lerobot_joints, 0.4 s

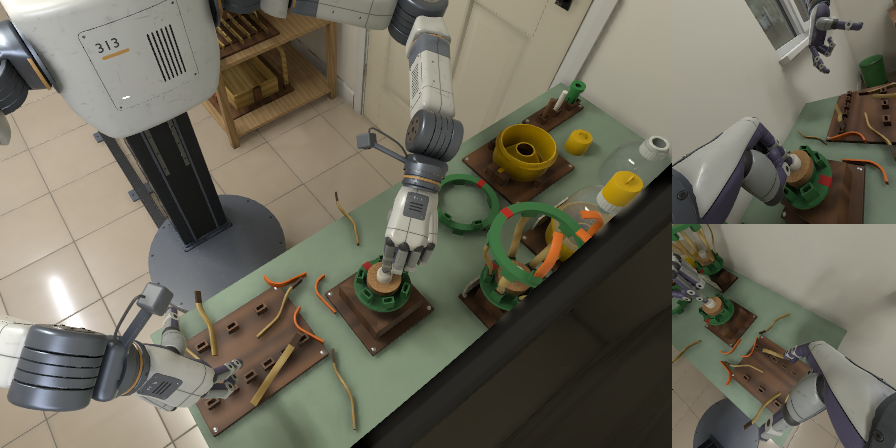R joints 68 39 -50 84 -92 93 -140, 562 -159 178, -55 37 -75, 83 25 -49, 96, tips 15 -12 123, 24 105 124, 6 106 125, -10 40 67, -22 39 60. L joints 69 54 -73 97 96 -36 -16, 610 146 131, 15 -32 -94, -62 71 -34, 0, tips 21 -44 80, 17 -48 125, 6 -43 74, -10 -40 66, -22 -39 60. Torso joints 636. Base. Camera 836 -132 812, -43 32 -85, 60 80 0
{"right_j1.pos": 67.7, "right_j2.pos": 39.0, "right_j3.pos": -50.3, "right_j4.pos": 84.2, "right_j5.pos": -91.6, "right_j6.pos": 93.1, "right_j7.pos": -140.3, "right_grip.pos": 100, "right_thumb_x.pos": 15.0, "right_thumb_y.pos": -12.3, "right_thumb_z.pos": 123.0, "right_index_x.pos": 23.7, "right_index_y.pos": 105.4, "right_index_z.pos": 124.3, "right_middle_x.pos": 6.1, "right_middle_y.pos": 106.3, "right_middle_z.pos": 125.3, "right_ring_x.pos": -10.2, "right_ring_y.pos": 39.8, "right_ring_z.pos": 66.6, "right_little_x.pos": -21.6, "right_little_y.pos": 38.9, "right_little_z.pos": 60.2, "left_j1.pos": 69.3, "left_j2.pos": 53.6, "left_j3.pos": -73.4, "left_j4.pos": 96.7, "left_j5.pos": 96.4, "left_j6.pos": -36.0, "left_j7.pos": -16.2, "left_grip.pos": 0, "left_thumb_x.pos": 21.2, "left_thumb_y.pos": -43.8, "left_thumb_z.pos": 80.4, "left_index_x.pos": 17.1, "left_index_y.pos": -48.1, "left_index_z.pos": 124.6, "left_middle_x.pos": 6.0, "left_middle_y.pos": -43.3, "left_middle_z.pos": 74.5, "left_ring_x.pos": -10.3, "left_ring_y.pos": -39.9, "left_ring_z.pos": 66.5, "left_little_x.pos": -22.5, "left_little_y.pos": -38.7, "left_little_z.pos": 59.6, "t1.pos": 635.5, "forward.pos": 0.0, "left.pos": 0.0, "turn_left.pos": 0.0}

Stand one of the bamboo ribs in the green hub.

{"right_j1.pos": 67.8, "right_j2.pos": 38.9, "right_j3.pos": -50.3, "right_j4.pos": 83.9, "right_j5.pos": -91.6, "right_j6.pos": 93.2, "right_j7.pos": -140.4, "right_grip.pos": 100, "right_thumb_x.pos": 14.9, "right_thumb_y.pos": -12.0, "right_thumb_z.pos": 123.1, "right_index_x.pos": 23.1, "right_index_y.pos": 105.6, "right_index_z.pos": 124.3, "right_middle_x.pos": 5.9, "right_middle_y.pos": 106.3, "right_middle_z.pos": 125.3, "right_ring_x.pos": -10.4, "right_ring_y.pos": 40.0, "right_ring_z.pos": 67.0, "right_little_x.pos": -21.4, "right_little_y.pos": 38.9, "right_little_z.pos": 60.0, "left_j1.pos": 73.2, "left_j2.pos": 53.6, "left_j3.pos": -71.6, "left_j4.pos": 97.5, "left_j5.pos": 96.5, "left_j6.pos": -41.0, "left_j7.pos": -12.8, "left_grip.pos": 0, "left_thumb_x.pos": 21.6, "left_thumb_y.pos": -44.3, "left_thumb_z.pos": 80.7, "left_index_x.pos": 16.5, "left_index_y.pos": -49.3, "left_index_z.pos": 125.3, "left_middle_x.pos": 5.9, "left_middle_y.pos": -43.2, "left_middle_z.pos": 75.0, "left_ring_x.pos": -10.3, "left_ring_y.pos": -40.0, "left_ring_z.pos": 66.6, "left_little_x.pos": -22.3, "left_little_y.pos": -39.0, "left_little_z.pos": 60.2, "t1.pos": 635.8, "forward.pos": 0.0, "left.pos": 0.0, "turn_left.pos": 0.0}
